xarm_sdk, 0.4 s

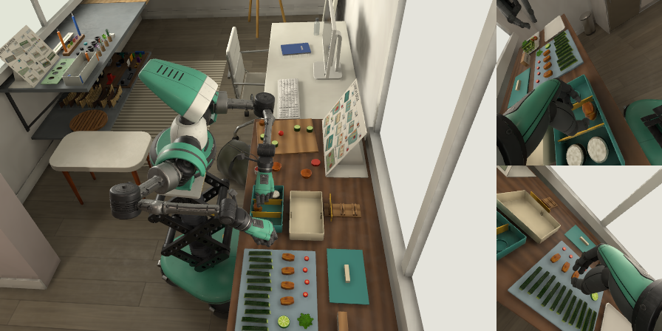R 371 -456 1056, 0 0 -100, 98 17 -1, 13, tips 15 33 125, 24 61 125, 6 61 125, -10 40 66, -21 39 59. L 329 -162 936, -14 6 -99, -7 100 7, 25, tips 15 -19 124, 15 -74 125, 6 -44 74, -10 -40 66, -21 -39 59. Base. Camera 475 -1284 2214, -11 72 -69, 99 9 -7
right.set_servo_cartesian([371.4, -456.5, 1056.2, -179.7, 0.2, 100.1])
right.set_gripper_position(112)
right.move_thumb(15.0, 33.2, 124.8)
right.move_index(23.6, 60.6, 125.5)
right.move_middle(6.2, 61.1, 125.3)
right.move_ring(-9.6, 40.3, 65.6)
right.move_little(-21.4, 39.4, 59.2)
left.set_servo_cartesian([329.2, -161.9, 935.8, 176.2, -7.5, -175.6])
left.set_gripper_position(217)
left.move_thumb(14.7, -19.3, 123.9)
left.move_index(15.0, -73.8, 125.0)
left.move_middle(6.2, -43.9, 74.4)
left.move_ring(-10.1, -40.3, 65.7)
left.move_little(-21.3, -39.4, 59.3)
base.move(0.0, 0.0, 0.0)

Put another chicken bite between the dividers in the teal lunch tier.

right.set_servo_cartesian([371.4, -456.4, 1056.4, -179.7, 0.2, 100.1])
right.set_gripper_position(115)
right.move_thumb(15.0, 33.0, 124.9)
right.move_index(23.6, 60.5, 125.5)
right.move_ring(-9.6, 40.4, 65.3)
right.move_little(-21.2, 39.4, 59.3)
left.set_servo_cartesian([326.9, -164.1, 933.4, 177.2, -4.1, -192.8])
left.set_gripper_position(220)
left.move_thumb(14.8, -19.0, 124.0)
left.move_middle(6.1, -43.9, 74.5)
left.move_ring(-10.2, -40.8, 65.2)
left.move_little(-21.0, -39.3, 59.3)
base.move(0.1, -0.1, 0.0)
